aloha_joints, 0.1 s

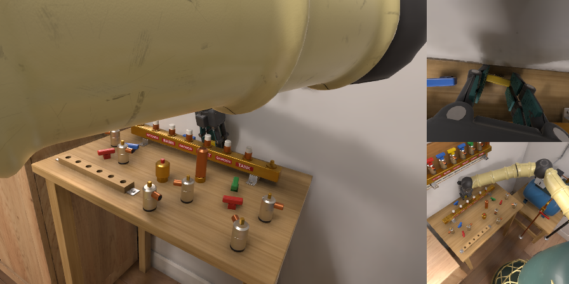R joints 96 11 70 82 79 65 -109, 863 137 789, 34 3 -94, 9 -100 0, 45. Torso joints 560. Camera 283 -379 1131, 68 61 -40, 70 -71 9
[1.670, 0.188, 1.224, 1.433, 1.371, 1.128, -1.903, 0.40, 0.560]

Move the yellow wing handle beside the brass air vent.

[1.675, 0.189, 1.226, 1.437, 1.373, 1.132, -1.902, 0.32, 0.560]
